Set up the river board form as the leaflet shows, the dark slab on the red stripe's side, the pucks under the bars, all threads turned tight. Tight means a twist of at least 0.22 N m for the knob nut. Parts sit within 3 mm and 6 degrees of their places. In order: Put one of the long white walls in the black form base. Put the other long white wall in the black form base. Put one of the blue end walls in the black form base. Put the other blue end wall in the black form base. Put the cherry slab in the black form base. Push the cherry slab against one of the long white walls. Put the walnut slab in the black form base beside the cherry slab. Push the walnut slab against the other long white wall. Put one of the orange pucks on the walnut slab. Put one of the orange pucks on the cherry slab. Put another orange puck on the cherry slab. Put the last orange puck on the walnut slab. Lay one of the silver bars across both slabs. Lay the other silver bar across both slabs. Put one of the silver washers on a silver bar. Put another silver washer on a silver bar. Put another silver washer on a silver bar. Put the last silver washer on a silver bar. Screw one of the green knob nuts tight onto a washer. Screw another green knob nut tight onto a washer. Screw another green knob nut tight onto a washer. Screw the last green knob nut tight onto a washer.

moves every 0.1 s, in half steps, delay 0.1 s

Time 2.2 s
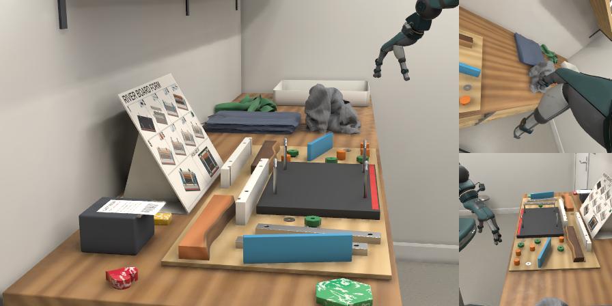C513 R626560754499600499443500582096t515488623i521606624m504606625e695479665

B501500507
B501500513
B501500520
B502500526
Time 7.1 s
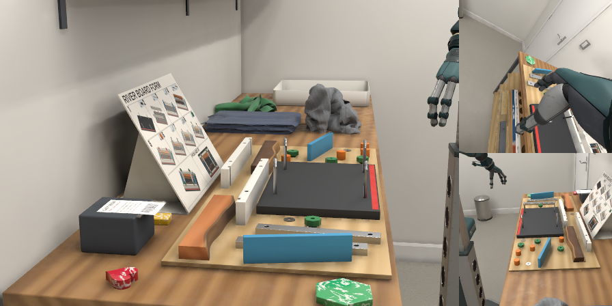C513 R612562578501600498426499433086t515496624i521596626m504597625e690479659

R390528514493532497500t500512500i500488500m500488500
R385528516492532499500t500512500i500488500m500488500
R381530519492530499500t500511500i500489500m500488500
R381530521492530499500t500504500i500498500m500498500
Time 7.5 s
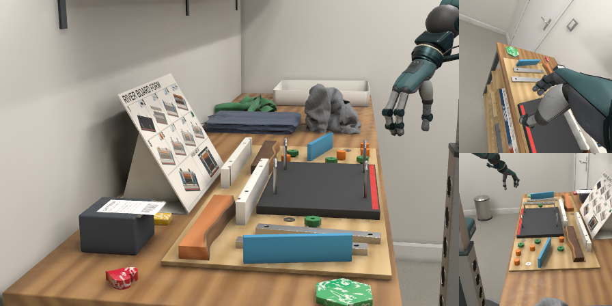C513 R590567580504600493413500452058t515510624i521582625m504583625e677478647

R380530527492530499500t501516498i500490499m500495499
R383530537492530499500t500503500i500498500m500497500
R390528548492530499500t500503500i500496500m500497500
R394528558491530501500t499496500i500502500m500499500
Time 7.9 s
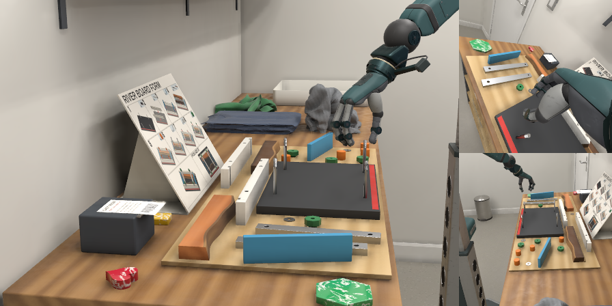C513 R565574584504599486404500472037t516523624i521573625m504576625e659481639

R395526567493530502500
R396526570493528502500t500498500
R399526568493528502500
R401526567493526502500
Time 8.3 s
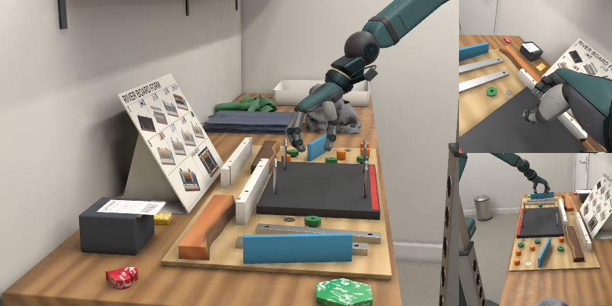C513 R543580596501598480400500493041t515519624i521575625m504575625e644487637

R409524564493524502500
R418524558493522502500
R429526550495518502500
R442530540496514500500
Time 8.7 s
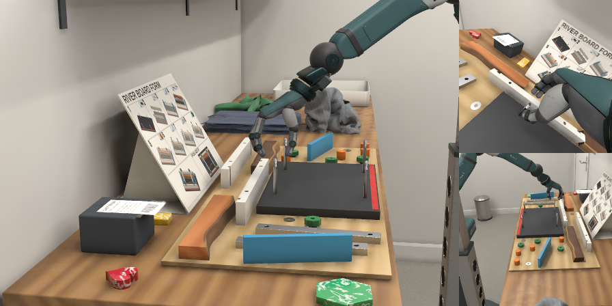C513 R523585609497597475401500511042t515518624i521575625m504575625e631495639

R459536529497510501500
R478536517
R492522510499502502500
hold
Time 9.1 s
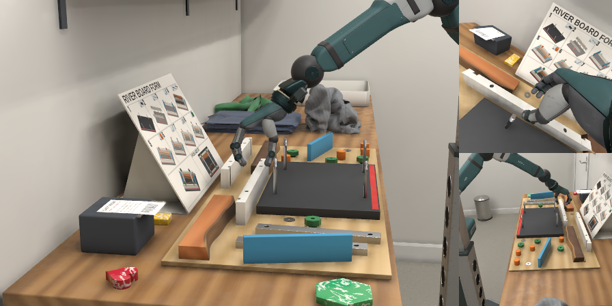C513 R514592614495596473402501518042t515518624i521575625m504575625e623501640

R499500502
hold
R500504500
R500518500
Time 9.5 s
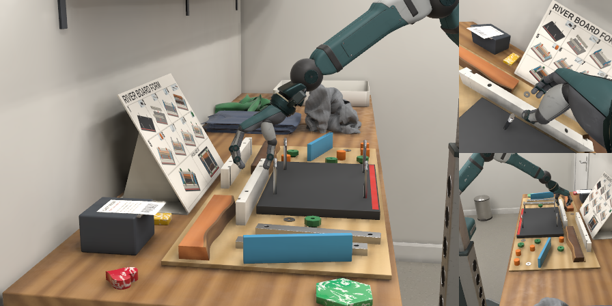C513 R514593615495596473402500519042t515518624i521575625m504575625e622502640

R500532500
R500540500
R500540500499500502500
R500530500
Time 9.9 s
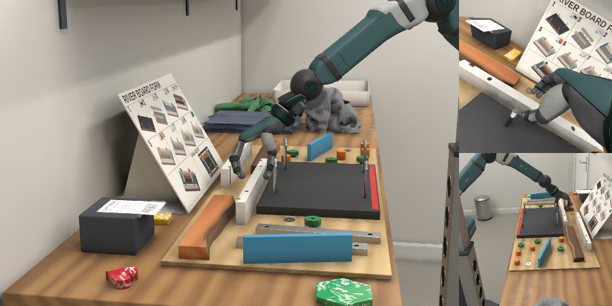C513 R514600615495596473402500519042t515518624i521575625m504575625e620504640

R502524501
hold
R500504500
hold
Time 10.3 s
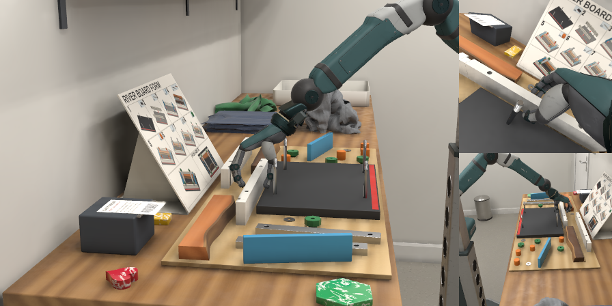C513 R514605615494596472402499519042t515518624i521575625m504575625e618506639

hold
Rt500505500i500496500m500496500
hold
Ri500496500m500496500
Rt500504500i500496500m500496500
Ri500496500m500496500
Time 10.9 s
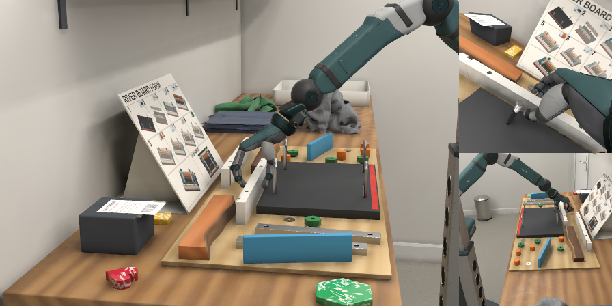C513 R514605615494596472402499519034t515523624i521571625m504572625e618506639

Rt500503500i500496500m500496500
Rt500504500i500496500m500496500
Ri500496500m500496500
Rt500504500i500496500m500496500
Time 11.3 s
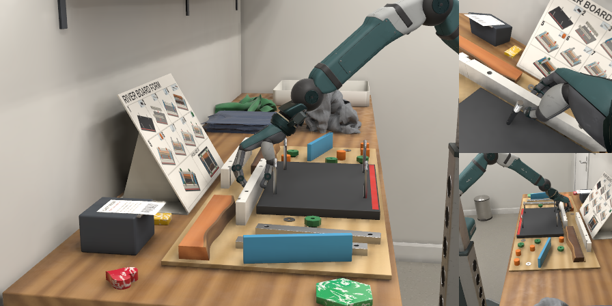C513 R514605615494596472402499519026t515526624i521566625m504567625e618506639

Rt500504500i500496500m500496500
Rt500504500i500496500m500496500
Rt500501500i500498500m500495500
Rt500504499i500498499m500499499
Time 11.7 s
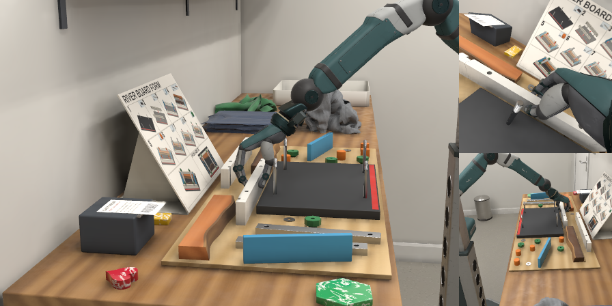C513 R514605615494596472402499519018t515529625i521562625m504562626e618506639

Rt501512496i500493497m500497498
Rt502519493i499489496m500495497
Rt502520493i499488496m500494497
R500496500i499488496m500493498
R500478500
R499454502
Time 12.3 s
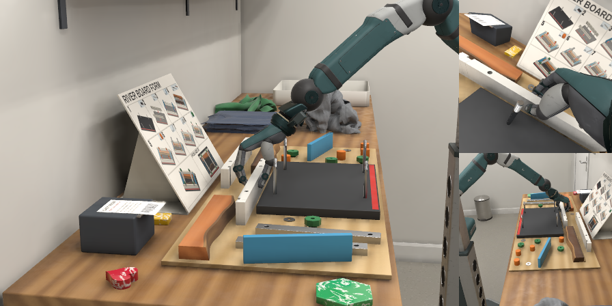C513 R514605615494596472402499519015t515532624i521562625m504562625e618506639

R499426502
R502408501
R500398500
R502398501
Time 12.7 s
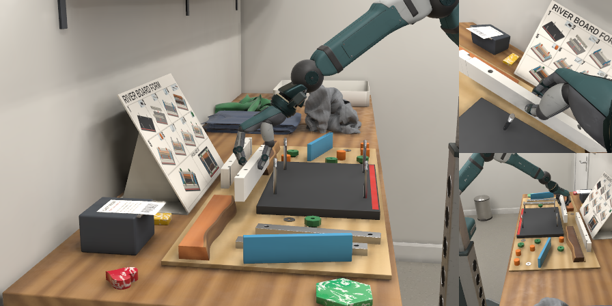C513 R514591615494596472402499519015t515532624i521561625m504562625e623501640

R512410502
R523424502
R541444505
R557460507
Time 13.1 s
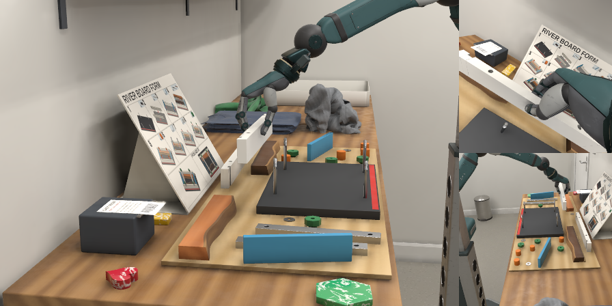C513 R516572615494596472402499519015t515532624i521561625m504562625e631494641

R579476511
R596488513
R602494513
R604498514499500497500
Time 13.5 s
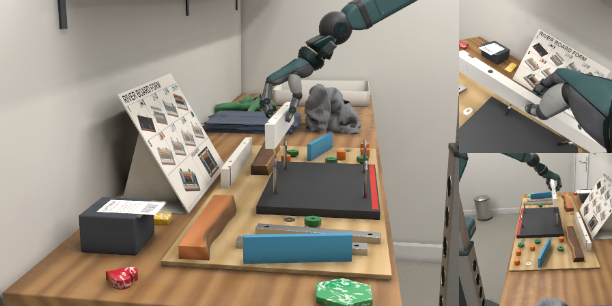C513 R532567618493596472402499519015t515532624i521561625m504562625e646485644

R604498514
R604498514t501518494m501493497
R602498513
R598500512
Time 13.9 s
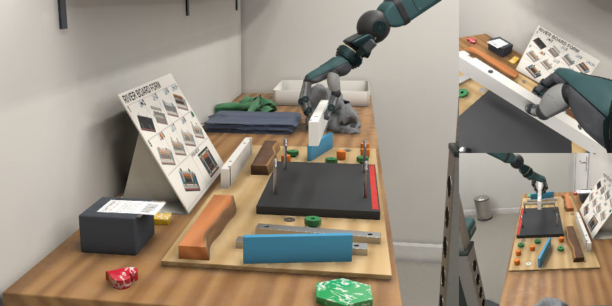C513 R554566621494596472402499519015t515532624i521561625m504562625e665479647

R587506512
R576514510
R557524507
R541532505
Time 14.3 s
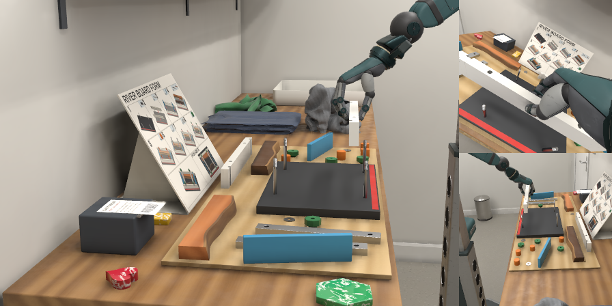C513 R574568624494596472402499519015t515532624i521561625m505562625e683478650

R523536502
R510534502
R504520501
R500504500
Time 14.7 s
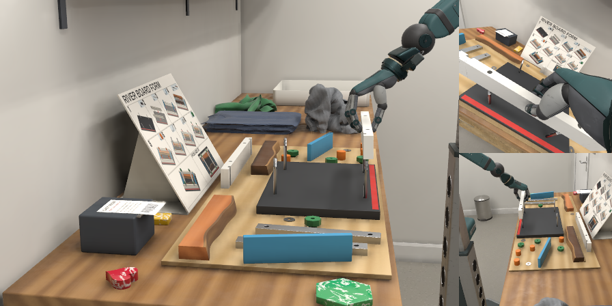C513 R580576624494596472402500519015t515532624i521561625m505562625e684478650

hold
hold
R500488500
R502478501
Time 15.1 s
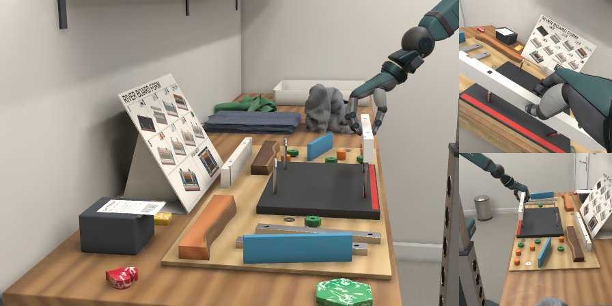C513 R580576624495596472402500519015t515532624i521561625m505562625e683478650

R502474501
R500476500
hold
R500494500
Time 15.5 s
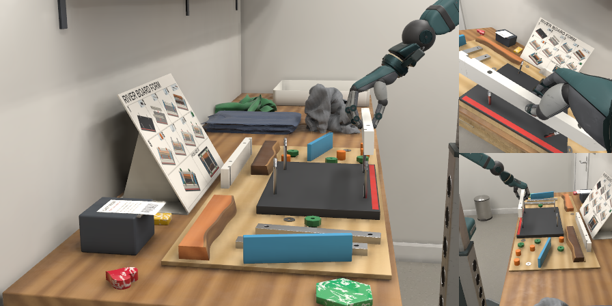C513 R580572624495596472402500519015t515532624i521561625m505562625e686478651

hold
hold
B501500501
B508500500
Rm500492496 B517500500
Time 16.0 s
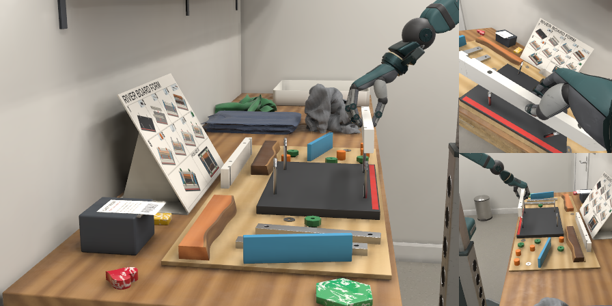C513 R580571624495596472402500519015t515532624i521561625m505562625e687478651

B521500500
B515500500
hold
hold
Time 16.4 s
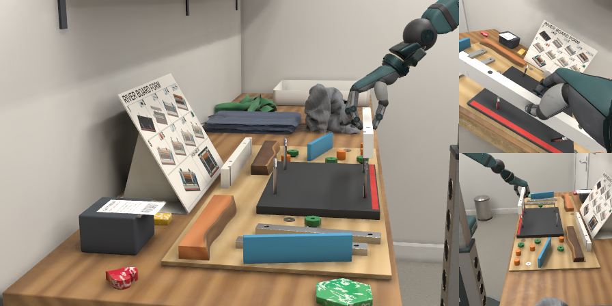C513 R578572617495596472402500519015t515532624i521561625m504561625e685478644

hold
hold
hold
hold
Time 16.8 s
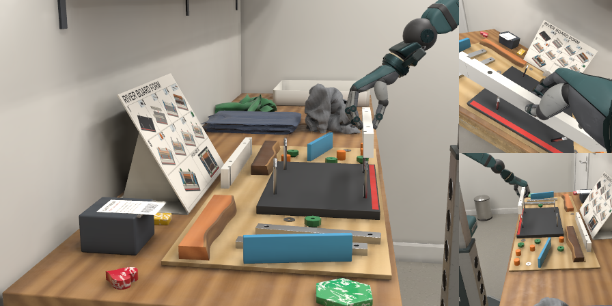C513 R578572617495596472402500519015t515532624i521561625m504561625e685478644

B499500502
B495500508
B490500515
B491500515
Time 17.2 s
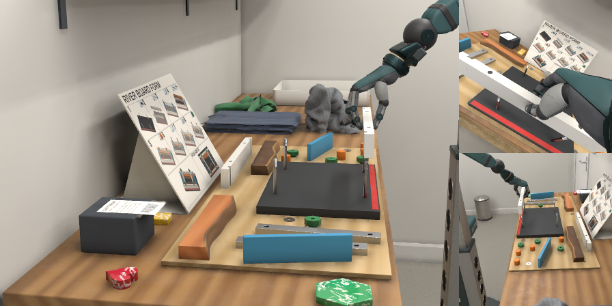C513 R579572617495596472402500518015t515532624i521561625m504561625e686478644

hold
hold
hold
hold
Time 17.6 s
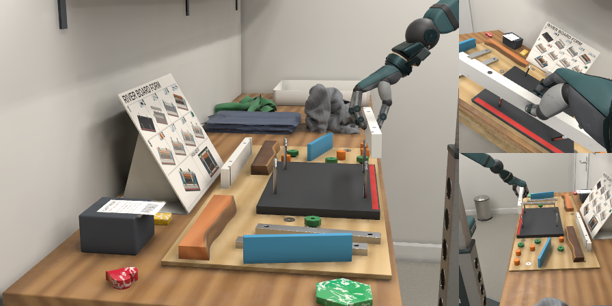C513 R580572616496596472401500515015t515532624i521561625m504561625e686478647

R500498517502502501500
R498502527504504501500
R499508532503504503500
R497514531503504503500
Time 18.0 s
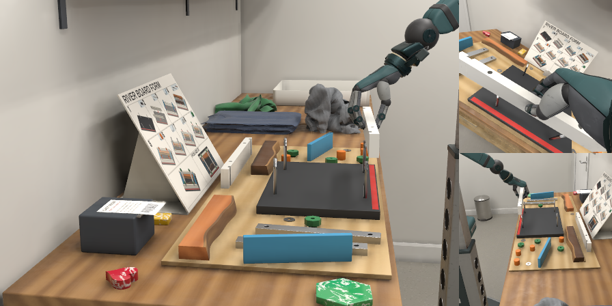C513 R580572619495596473401500517015t515532624i521561625m504561625e687478647

R498518523
R499520513502502501500
R500514506
hold
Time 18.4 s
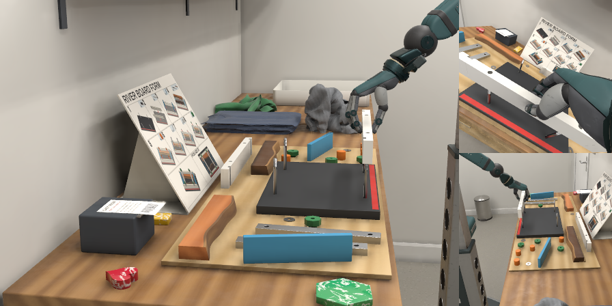C513 R580576624493596474402498519015t515532624i521561625m504561625e685478646

hold
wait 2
R501498498
R499500497
R501504498
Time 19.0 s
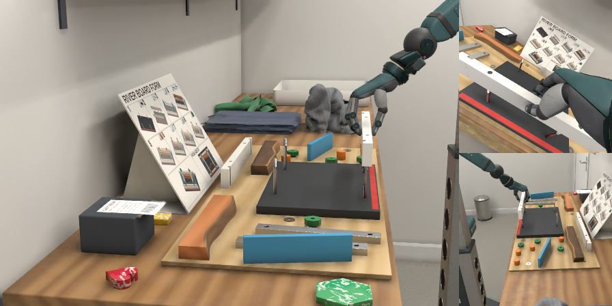C513 R580577624493596474402498519015t515532624i521561625m504561625e684478646

R500506500500500500500
R500506500
R500508500
R500508500
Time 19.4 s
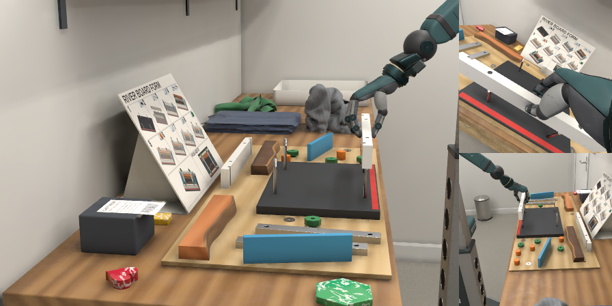C513 R579578624493596474402498519015t515532624i521561625m504561625e683478646

R500506500
hold
hold
hold
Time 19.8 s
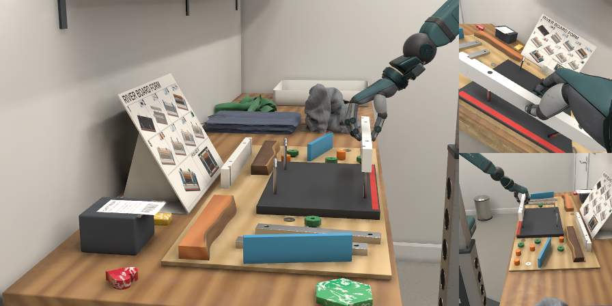C513 R579580624493596474402498519015t515532624i521561625m504561625e682478646

R502514501
R502530501
R500540500
R500540500
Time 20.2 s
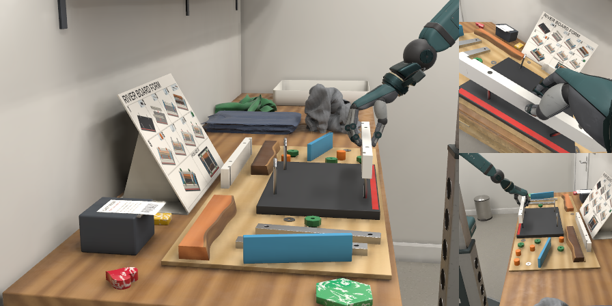C513 R580584624493596474402498519015t515532624i521561625m504561625e680478645

R502540501
R502540501
R500538500
R500536500
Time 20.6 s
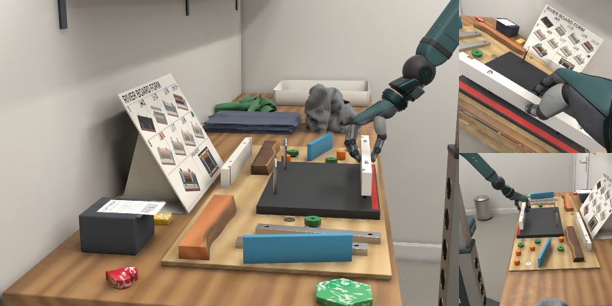C513 R580593624493596474402498519015t515532624i521561625m504561625e671478644

R502530501
R502522501
hold
hold
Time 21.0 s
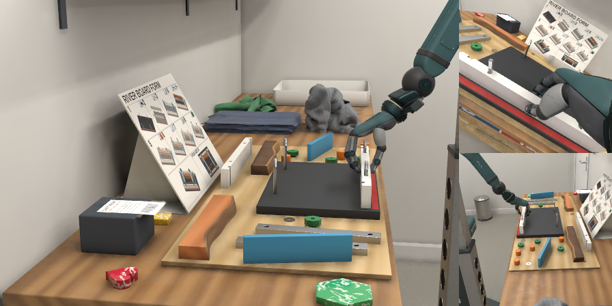C513 R580600624493596474402498519015t515532624i521561625m504561625e664479643

R500498500
hold
R500500500t502514496i500491497m500494497
Rt501505499i500497499m500498499
Rt500499500i500501500m500501500
Rt500497500i500503500m500503500
Rt500495500i500505500m500505500
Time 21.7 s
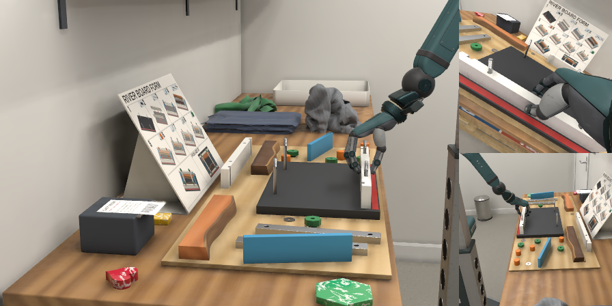C513 R580600624493596474402498519017t515531624i521562625m504562625e664479643

Rt500490500i500511500m500511500
Rt500492500i500509500m500509500
hold
hold
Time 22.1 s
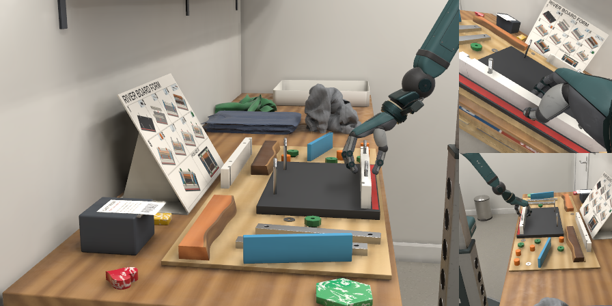C513 R580600624493596474402498519035t515522624i521572625m504572625e664480643

hold
R500496500
R500474500
R495450502
